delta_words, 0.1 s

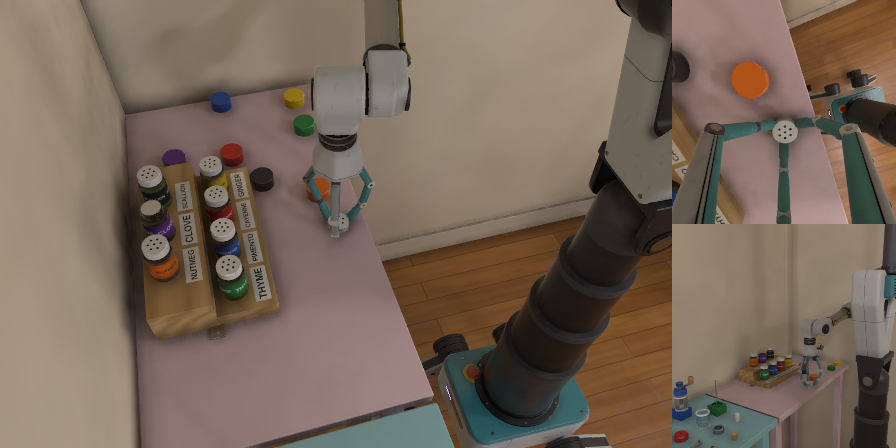R 2 781 625, 0 100 0, 82 0 -57, 32, tips 0 -21 198, 20 12 199, -20 11 199. Base. Camera 796, 0 79 62, 100 0 0

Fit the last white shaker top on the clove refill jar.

R left 25 up 34 near 6 tipaway 0 close 15t500521493i471483487m530483487
